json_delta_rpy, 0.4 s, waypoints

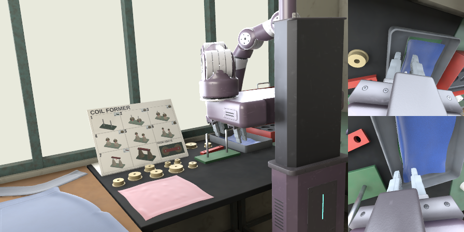R 376 -126 55, 2 -20 -98, 8 -98 20, 24. L 555 -117 55, 9 -28 -96, 8 -96 28, 24. Base. Camera -828 747 460, 90 -39 -18, -41 -91 -7

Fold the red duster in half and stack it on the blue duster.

{"right": {"position": {"x": -1.3, "y": 16.6, "z": 75.0}, "rotation": {"roll": 0.0, "pitch": 0.0, "yaw": 0.1}, "grip": 0.37}, "left": {"position": {"x": -2.2, "y": 18.0, "z": 75.0}, "rotation": {"roll": 0.0, "pitch": 0.5, "yaw": 0.0}, "grip": 0.36}, "base": {"forward": -0.1, "left": 0.1, "turn_left": 0.0}}
